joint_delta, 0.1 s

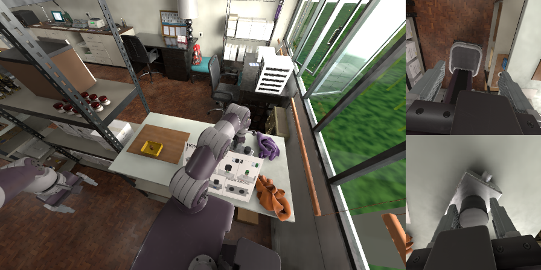R joints 104 63 16 64 0 37 -132, -59 -670 75, 0 1 -100, 46 -89 -1, 55. L joints -29 33 6 85 0 55 29, 459 -35 313, 0 0 -100, 0 -100 0, 94. Torso joints 864. Base. Head -69 52. Camera -32 -74 874, 22 -58 -79, -93 -36 0

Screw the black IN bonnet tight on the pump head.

R500500501497496502244500 B500500500 E501500
